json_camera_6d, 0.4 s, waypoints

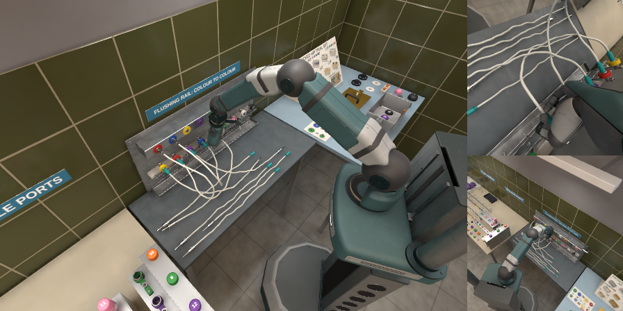R -59 -73 1168, 22 7 97, -55 83 6, 0, tips 18 38 106, 19 54 108, 7 45 63. Base. Camera 983, 1 -66 -75
{"arm": {"position": [-0.059, -0.073, 1.168], "rotation": [0.805, 0.552, -0.219, -0.553, 0.831, 0.064], "gripper": 0.000, "thumb": [0.018, 0.038, 0.106], "index": [0.019, 0.054, 0.108], "middle": [0.007, 0.045, 0.063]}, "base": [0.000, 0.000, 0.000]}

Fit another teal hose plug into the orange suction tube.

{"arm": {"position": [-0.073, -0.085, 1.175], "rotation": [0.805, 0.552, -0.219, -0.553, 0.831, 0.064], "gripper": 0.000, "thumb": [0.020, 0.057, 0.094], "index": [0.023, 0.036, 0.096], "middle": [0.007, 0.045, 0.063]}, "base": [0.000, 0.000, 0.000]}
